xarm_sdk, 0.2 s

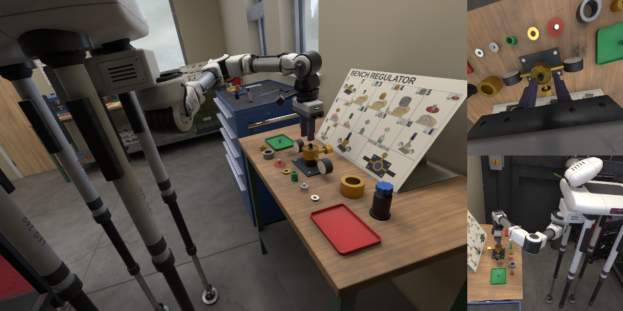R 655 -18 968, -1 1 -100, 1 100 1, 32. Base. Camera 309 -633 1282, 12 88 -46, 96 -22 -17
arm.set_servo_cartesian([654.5, -18.0, 967.9, 179.6, -0.4, 179.5])
arm.set_gripper_position(251)
base.move(0.0, 0.0, 0.0)

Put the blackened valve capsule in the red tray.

arm.set_servo_cartesian([660.2, -28.7, 962.4, 179.8, -0.2, 179.5])
base.move(-0.2, 0.0, 0.0)
